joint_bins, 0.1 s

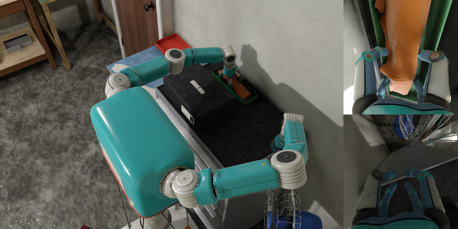R joints 100 53 -106 85 110 -68 -67, 523 -246 1065, 1 -1 -100, -37 93 -1, 28, tips 0 -20 123, 21 0 123, 0 21 123, -21 0 123. L joints 78 29 -78 31 -92 66 -117, 679 283 985, 24 1 -97, -67 -72 -17, 73, tips 0 44 123, 42 0 123, 0 -42 123, -42 0 123. Torso joints 557. Base. Camera -229 -694 2277, 30 56 -77, 86 -51 -4

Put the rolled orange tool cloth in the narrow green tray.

128 128 128 128 128 128 128 56 128 128 128 128 128 128 128 128 128 128 128 128 130 131 128 132 128 130 130 144 128 128 128 128 128 128 128 128 128 129 128 128 128 128 128 128
